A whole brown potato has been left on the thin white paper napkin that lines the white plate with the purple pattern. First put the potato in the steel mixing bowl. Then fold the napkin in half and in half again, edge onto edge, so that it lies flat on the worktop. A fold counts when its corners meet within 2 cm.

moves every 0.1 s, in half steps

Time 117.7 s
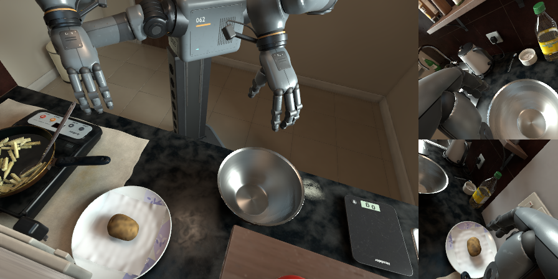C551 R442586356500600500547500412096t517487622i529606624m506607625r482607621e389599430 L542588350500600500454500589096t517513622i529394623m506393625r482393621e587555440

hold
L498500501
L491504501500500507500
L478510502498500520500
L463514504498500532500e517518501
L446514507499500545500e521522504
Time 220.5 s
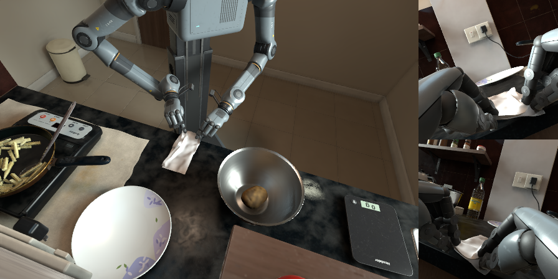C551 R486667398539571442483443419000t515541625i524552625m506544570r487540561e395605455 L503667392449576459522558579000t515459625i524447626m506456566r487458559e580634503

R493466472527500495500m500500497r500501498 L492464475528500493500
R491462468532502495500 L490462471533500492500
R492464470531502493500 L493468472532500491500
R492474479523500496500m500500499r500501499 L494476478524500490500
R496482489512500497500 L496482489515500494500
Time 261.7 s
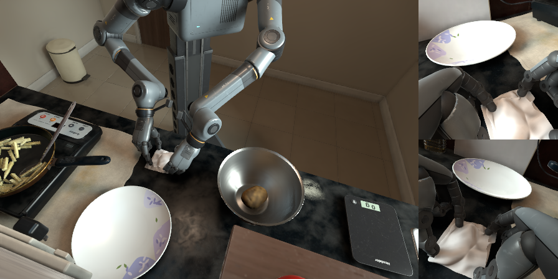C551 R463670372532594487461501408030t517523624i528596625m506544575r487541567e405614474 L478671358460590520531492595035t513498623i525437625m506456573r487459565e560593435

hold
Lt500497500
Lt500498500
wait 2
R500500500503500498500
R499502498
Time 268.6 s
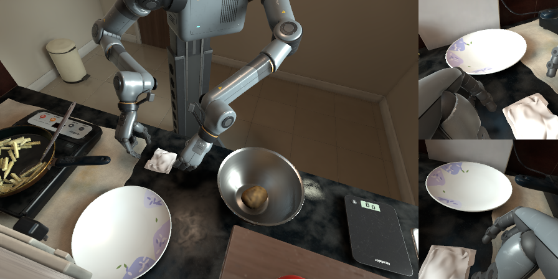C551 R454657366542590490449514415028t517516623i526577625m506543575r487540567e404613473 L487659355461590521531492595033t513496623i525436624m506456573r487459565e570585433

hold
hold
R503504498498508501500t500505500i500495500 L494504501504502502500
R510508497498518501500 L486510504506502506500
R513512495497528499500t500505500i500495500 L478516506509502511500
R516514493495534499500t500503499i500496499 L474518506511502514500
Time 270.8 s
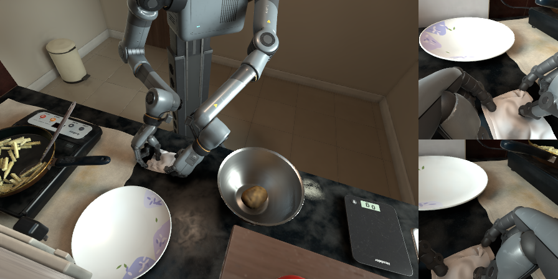C551 R461670362531589466414510450016t517525624i526571625m506544575r487540567e426630472 L479671358450580532536486592033t513496623i525437624m506456573r487459565e554596437

Rt502513501
Rt501509500
hold
Rt500504499
hold
Rt500501500
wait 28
Rt499499500
Rt498488500
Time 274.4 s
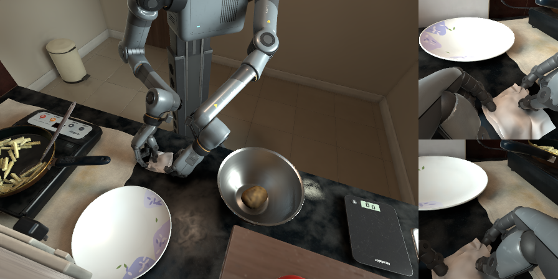C551 R461670362531589465414510450005t519536624i526571625m506544575r487540567e426630472 L479671358450580532536486592033t513496623i525437624m506456573r487459565e554596437

hold
Rt498487500
Rt498491500
hold
hold
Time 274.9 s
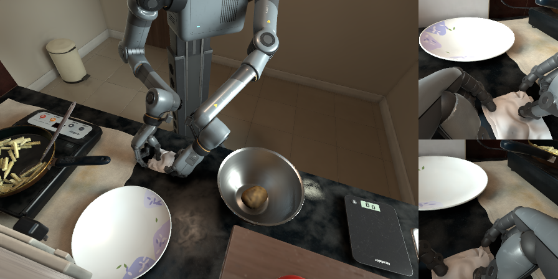C551 R461670362531589465414510450019t517521624i526571625m506544575r487540567e426630472 L479671358450580532536486592033t513496623i525437624m506456573r487459565e554596437

hold
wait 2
R500498500t500509499i499494500
R500494500
R502492499504502495500i499494500
R503494498509502492500t500505500i499495500
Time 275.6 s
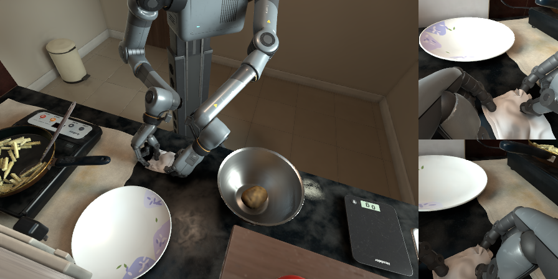C551 R461669362532589467414513451009t517529623i525565625m506544575r487540567e427630472 L479671358450580532536486592033t513496623i525437624m506456573r487459565e554596437

R502496499513504487500t501504499i500493498
R499498498518506483500t502516495i499482493m500500497r500500498e504506484
R498498497520506479500t500501500i500499500m500501500r500501500
R499496494522506478500t500503500i500497500m500500499r500500499
R497496495523508477500t500506498i499495498m500500498r500500498
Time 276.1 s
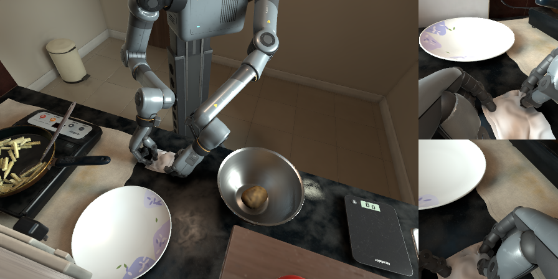C551 R461668362547586481416537460000t517535622i524557624m506544574r487540566e429632467 L479671358450580532536486592033t513496623i525437624m506456573r487459565e554596437

R497496495522508478500t499495501i500505501m500500501r500500501
R497498495522506478500r500500501
R495500496522506478500i501510503
R495498496522506478500t500496501i500504501m500500501e507504473
R497498495520506479500
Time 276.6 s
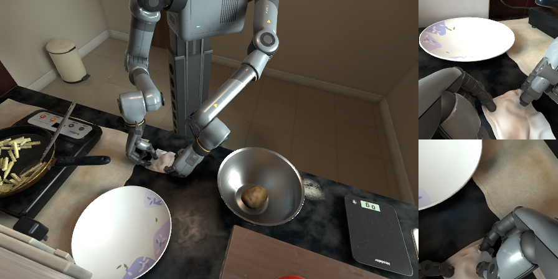C551 R461667361564577494425561475006t516531623i525562625m506544575r487540566e433634460 L479671358450580532536486592033t513496623i525437624m506456573r487459565e554596437

R498500497512504488500
Ri500499500
R500498500500500500500t500501500
hold
hold
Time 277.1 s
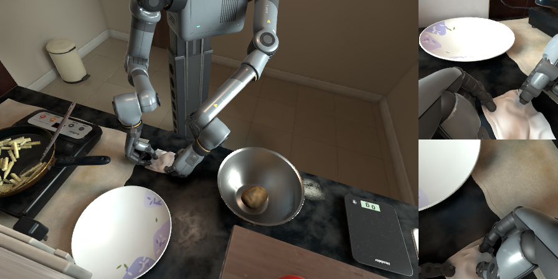C551 R461667361567574496427564478005t517531623i525561625m506544575r487540566e433634457 L479671358450580532536486592033t513496623i525437624m506456573r487459565e554596437

R502500499503512505500
R503500498506526510500
R506500499507532512500
R506500499507530512500
R505500497506530510500e518506483
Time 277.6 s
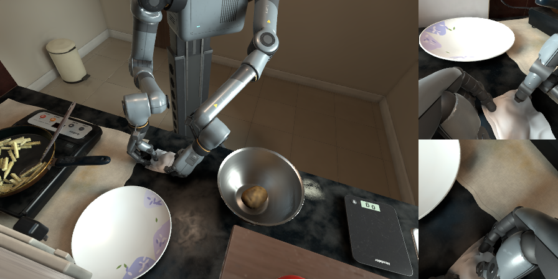C551 R462667360557580485419558499005t517531623i525561625m506544575r487540566e438636455 L479671358450580532536486592033t513496623i525437624m506456573r487459565e554596437

R507502496506530510500e506502478
R507500496507530512500e499500475
R505500497507530512500e508500474
R504500495507530512500
R504502495507530512500
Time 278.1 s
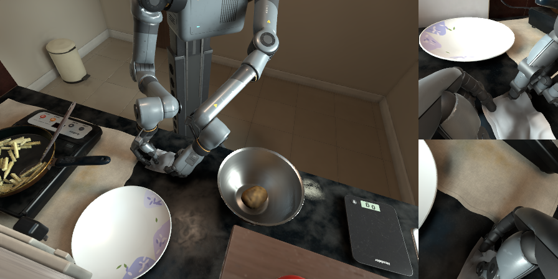C551 R462667359543587476417548527005t517531623i525561625m506544575r487540566e441636449 L479671358450580532536486592033t513496623i525437624m506456573r487459565e554596437

R505502497505524509500
R504500495503516505500e509500483
R507494484499512503500e441480463
R505496488500512504500e368448439
R496504505505510504500e379442449
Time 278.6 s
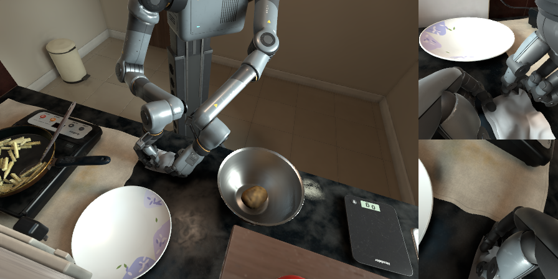C551 R463667357533590472419542541005t517531623i525561625m506544575r487540566e431632440 L479671358450580532536486592033t513496623i525437624m506456573r487459565e554596437

R493506511505506501500
R499502505
Re493496497
hold
hold
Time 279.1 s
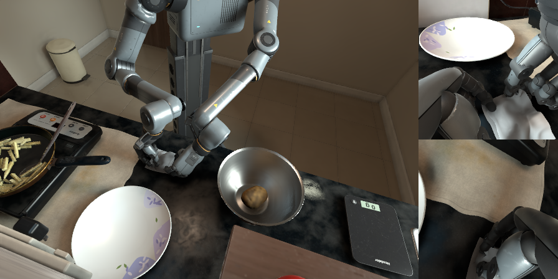C551 R463668358533590473420542543005t517531623i525561625m506544575r487540566e423628437 L479671358450580532536486592033t513496623i525437624m506456573r487459565e554596437

hold
Rt500504500i499496500
R499500503
R498502504t500504500i499496500
Rt500504500i499495500
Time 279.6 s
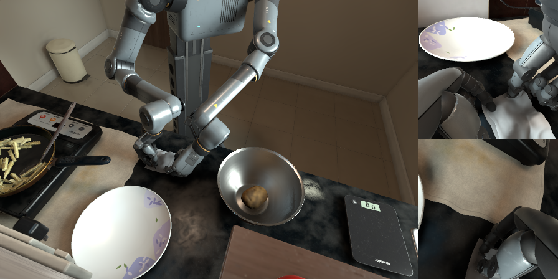C551 R463668359533590473420542543000t517535623i524558625m506544575r487540566e423628437 L479671358450580532536486592033t513496623i525437624m506456573r487459565e554596437

Rt500504500
R500500500t500504500i499495500
Rt500504500i499495500
Rt500504500i499495499
Rt500504500i499494499
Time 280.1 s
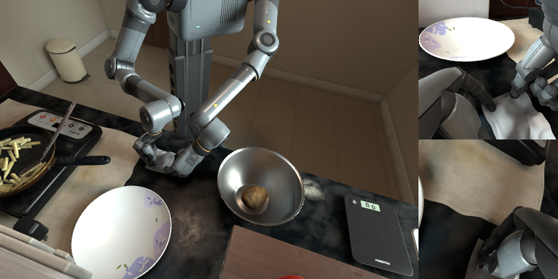C551 R462668359533590473420542543000t516540624i524551625m506544575r487540566e423628437 L479671358450580532536486592033t513496623i525437624m506456573r487459565e554596437

Rt500505500
Rt501506500
Rt501504499i500497499
Rt501509497i499492497m500500498r500500498
Rt501508497m500500497r500500497
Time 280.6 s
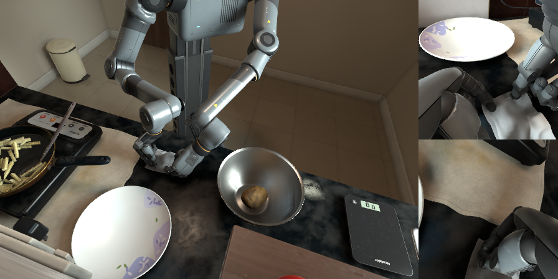C551 R462668359533590473420542543000t515542624i524551625m506544574r487540566e423628437 L479671358450580532536486592033t513496623i525437624m506456573r487459565e554596437

hold
Rm500500497r500500497
Rm500500497r500500497 L501504502502498499500
Rm500500497 L500504500511494496500
Rm500500497r500500497 L500502500520488495500
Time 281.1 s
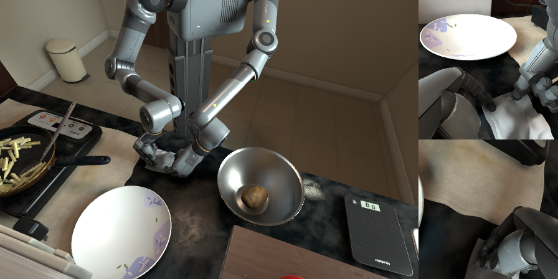C551 R462668359533590473420542543000t515542624i524551625m506544569r487540561e423628437 L479671358450579535533481592033t513496623i525437624m506456573r487459565e553595436

Rm500500497r500501498 L499504503517480497500
Rm500500497 L499504503508474498500e536486495
Rr500501499 L503506505496474500500
Rr500501499 L502506508485480502500e553498499
L501506509483490503500e541516510
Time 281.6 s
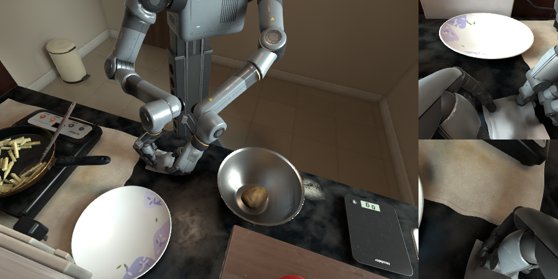C551 R462668359533590473420542543000t515542624i524551625m506544566r487542559e423628437 L478671358443579522515483597032t513496623i525438624m506456573r487459565e561593435

L500506507484498505500e527524514
R497500499 L499506505490500503500
R493502500
R490502499
R489502497
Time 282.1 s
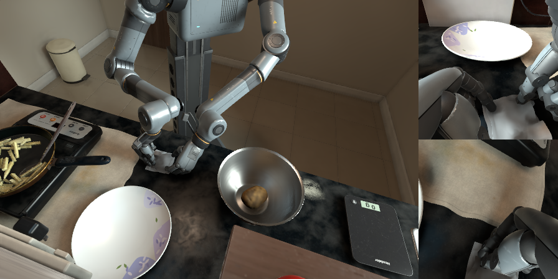C551 R461668359533590473420542542000t515542624i524551625m506544566r487542559e422627438 L478671359442579518515489598033t514496623i525437624m506456573r487459565e565596437

R489500497
R489500497
R490502499
R490502499
hold
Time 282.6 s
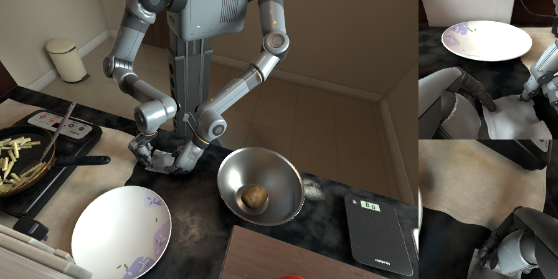C551 R458668358533590473420542543000t515542624i524551625m506544566r487542559e421627438 L478671359442579518515489598033t514496623i525437624m506456573r487459565e565596437

hold
hold
R500500500
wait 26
R498500497
R497500495
R496500493
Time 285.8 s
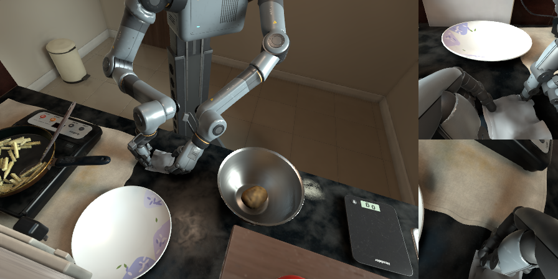C551 R458668358533590473420542542000t515542624i524551625m506544566r487542559e421627438 L478671359442579518515489598033t514496623i525437624m506456573r487459565e565596437

R496502493
R496502493
R496500493
hold
hold
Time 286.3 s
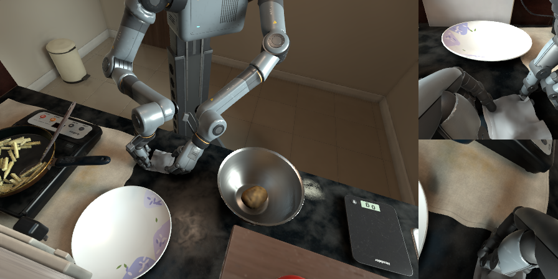C551 R457668356533590473420542543000t515542624i524551625m506544566r487542559e421627437 L478671359442579518515489598033t514496623i525437624m506456573r487459565e565596437

Rt502502499i500498499m500500501r500500501
Rm500500503r500499503
Rt502501499m500500505r500499505
Rt502503499i500497499r500499504
Rt502504499i500496499r500500502
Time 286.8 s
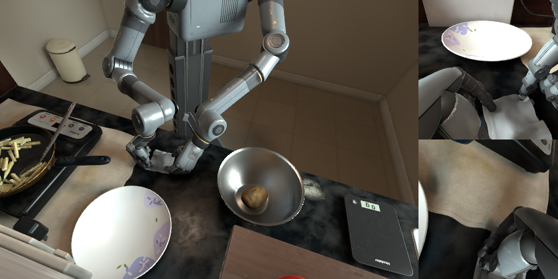C551 R457668356533590473420542543000t515541624i524551625m506544571r487541563e421627437 L478671359442579518515489598033t514496623i525437624m506456573r487459565e565596437

R500498500 L498502501t504489501i502483501m500500502r500500502
R498490501500496500500t501500499i500500499 L499486503t504493500i502473500
R499482503499492498500t501493500i501507501m500500503r500499502 L498472504501498497500t504496500i503468499m500500502
R499484503499484494500t501488500i501514501m500500504r500499503 L497476507501490497500t501503500i502483499
R497492502497474490500i501512501 L494488510500480496500t500505500i500498500
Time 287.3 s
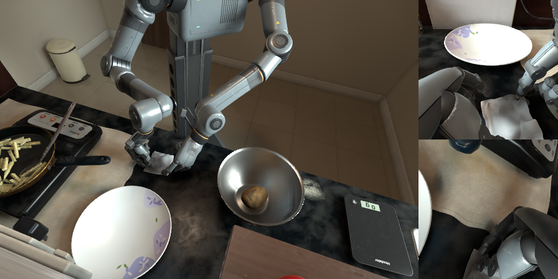C551 R457665357538589475418545535002t516534624i525559626m506544574r487540565e419626438 L478667360442580515509488599043t518491624i528407624m506456575r487459567e568597438

R497498502496468489500i501507500r500500502 L494494510499472494500i499506501
R497498502495468487500i500502499 L491496512498468492500
R497498502493468488500i500500499e470482520 L489498513498466492500e488538523
R497500502493466488500 L491498512496466493500e487522513
R498500501495466487500 L491496512496466493500e483506503
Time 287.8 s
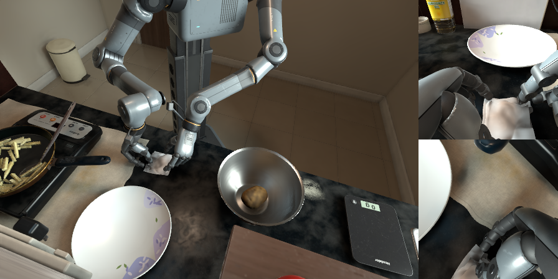C551 R457665358554583485417555506008t516529624i525563625m506544575r487540567e412622443 L476666362447584496478491597043t517494624i527413625m506456575r487459567e567606444

R498500501496468489500 L490498515498466492500e478498494
R498498501496468489500 L489500513499468491500e473492490
R498500501495466487500 L492502510498472492500e472488489
R497500499495466487500 L495504508499478494500e476488491
R497502499496468489500 L495508508500486496500e483492494
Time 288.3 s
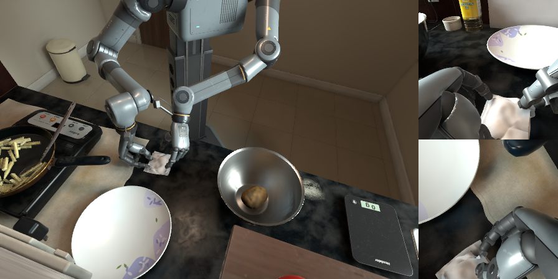C551 R457665358566575501426564478008t516529624i525563625m506544575r487540567e407618447 L474667365455587481454495588043t517494624i527413625m506456575r487459567e560604442

R500502500497472490500 L498512504e487498498
R500502500497476490500 L498516501e492504502
R498508501497486495500 L501522502e493506504
R499512503 L501520502
R502508503 L500510500
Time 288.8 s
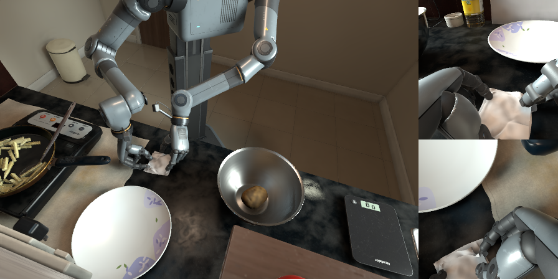C551 R457666359569572509434567466008t516529624i525563625m506544575r487540567e405616448 L474671365456588481453495588043t517494623i527413625m506456575r487459567e558605442

hold
R500502500 Lt499499500
Lt499498500i500503500
Lt499494500i499508500m500500498r500500498
Lt499491500i499511500m500500497r500500497
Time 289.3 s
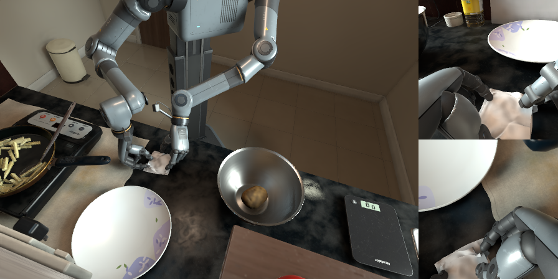C551 R457667359569572508434567466008t516529624i525563625m506544575r487540567e405617448 L474671365456588481453495588040t517493623i527417625m506456574r487459566e558605442

Li500508500
L500506500t499496500i500501500m500500497r500500497
Lt499498500m500500497r500500497
Lm500500499r500500499
R500502500 Lm500500501r500500502
R501506502 Lt499498500m500500503
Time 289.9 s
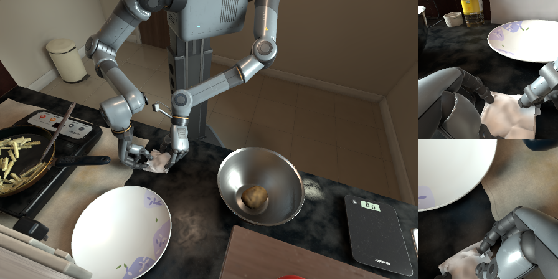C551 R457667359569572508434567466008t516529624i525563625m506544575r487540567e405617449 L474671365455588481453495588035t518490624i526421625m506456571r487460563e558605442

R503506505 Lr500500503
R505504509 Lm500500502
R508502509
R507500508
R504500507
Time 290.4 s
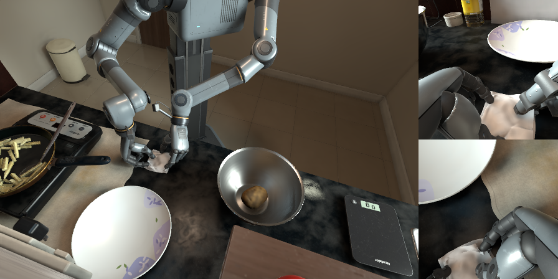C551 R459667361568572508434567466008t516529624i525563625m506544575r487540567e405617450 L474671365455587481453495588035t518490624i526421625m506456573r487459565e558605442

hold
hold
hold
R501500497e486486492
Re466462483
Re458446476
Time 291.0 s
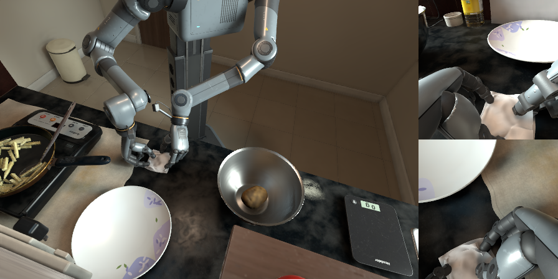C551 R459667362568572508434567466008t516529624i525563625m506544575r487540567e402613449 L474671365455587481453495588035t518490624i526421625m506456573r487459565e558605442

Re459438473
Re461436470
R501500497e467436468
Re472434465
Re477432465
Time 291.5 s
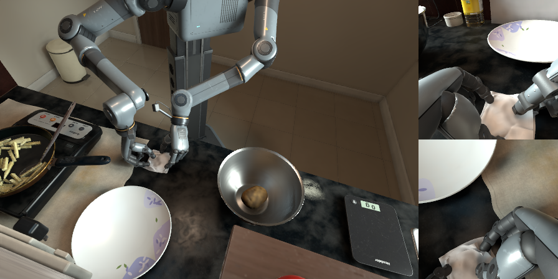C551 R459667362568572508433567467008t516529624i525563625m506544575r487540567e392596440 L474671365455588481453495588035t518490624i526421625m506456573r487459565e558605442

R504498500503500510500e491454461
R508496498507502524500
R509496495508502533500
R509496495507502535500
R510496497509502534500
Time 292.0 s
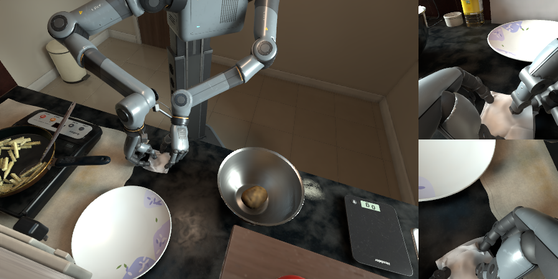C551 R460667361551585511420552471008t516529624i525563625m506544575r487540567e394591428 L474671365455588481453495588035t518490624i526421625m506456573r487459565e558605442

R510496497509504534500
R511498496509504534500e538512443
R511500496509502534500e541512443
R507498496505502525500e531512463
hold
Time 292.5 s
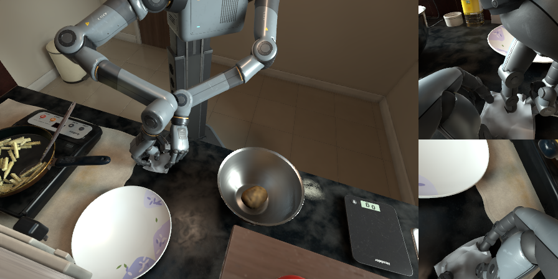C551 R461667361525595517407528476008t516529624i525563625m506544575r487540567e403595415 L474671365455587481453495588035t518490624i526421625m506456573r487459565e558605442

R500500500501500502500
hold
hold
R497502499t500502500
R496504500t501506500i500496500
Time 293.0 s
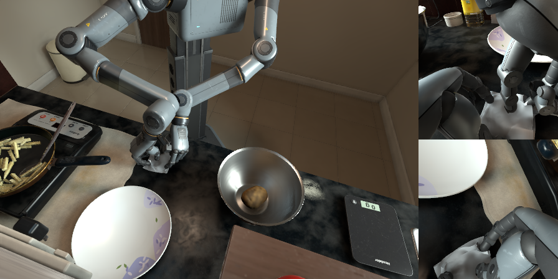C551 R461667361524596517407527477008t516529624i525563625m506544575r487540567e404595414 L474671365455588481453495588035t518490624i526421625m506456573r487459565e558605442

R494504501
R494502501t500505500i499496500
R496502500t500505500i500495500
R496502500t500505500i500495500
Rt500505500i500495500
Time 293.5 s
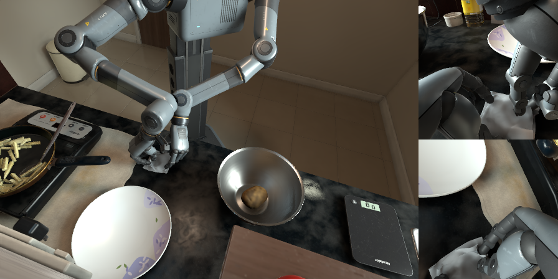C551 R459667362524596517407528477000t517537624i524557625m506544575r487540567e403594415 L474671365455588481453495588035t518490624i526421625m506456573r487459565e558605442

Rt500505500i500495500
Rt500505500i500495500
Rt500505500i500494499
Rt500506499i499493498
Rt501507498
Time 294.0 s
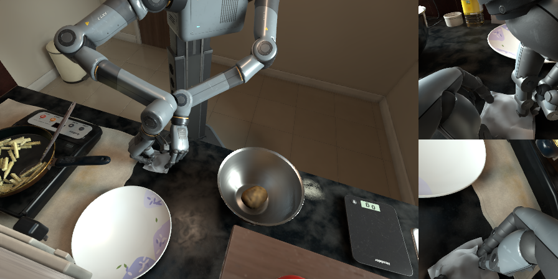C551 R459667362524596517407528476000t516541625i524553626m506544575r487540567e403594415 L474671365455588481453495588035t518490624i526421625m506456573r487459565e558605442

Rt502511496i499489496m500500497r500500497
Rt502511496i499488496
Rm500500497r500500497
Rm500500497r500500497
Rt503512497m500500497r500500497
Rm500500497r500500497
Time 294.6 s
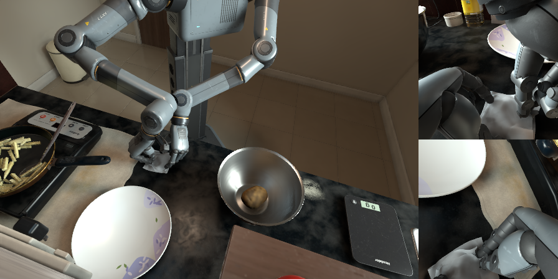C551 R459667362524596517407528476000t515541624i524551625m506544570r487540562e403594415 L474671365455588481453495588035t518490624i526421625m506456573r487459565e558605442

Rm500500497r500500497
Ri499489496m500500497
Rt503512497m500500497r500501497
Rm500500497
Rm500500497
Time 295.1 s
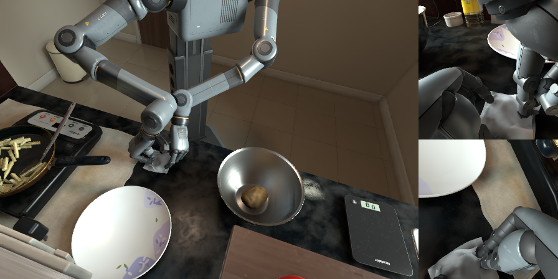C551 R459667362524596517407528476000t514542625i524552625m506544566r487541558e403594415 L474671365455588481453495588035t518490624i526421625m506456573r487459565e558605442

Rm500501498r500501499
Rt504512496
Rr500501499
Rr500501499
Ri499489496
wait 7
R496500498
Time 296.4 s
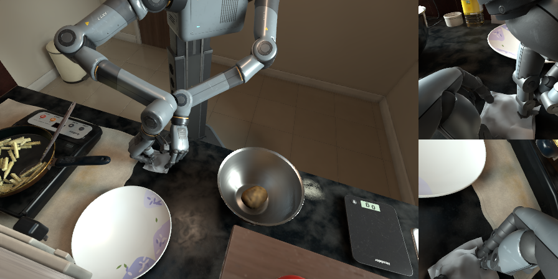C551 R459667362524596517407528476000t514541624i524551625m506545564r486543556e403594415 L474671365455588481453495588035t518490624i526421625m506456573r487459565e558605442

R493498497
R491498493
R493498492
R494500490
R496502489
